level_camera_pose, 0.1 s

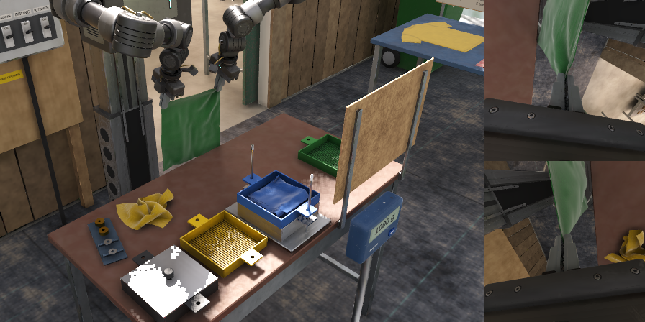R -257 783 1529, -26 93 25, 67 36 -65, 2. L -81 802 1706, -26 93 25, -67 -36 65, 2. Base. Camera 1049, 0 55 83, 100 -1 0
R436696632474593525567536435002 L480701677474593525433464565002 B500500500

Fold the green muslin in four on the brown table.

R435700632474593525567536435000 L479705677474593525433464565000
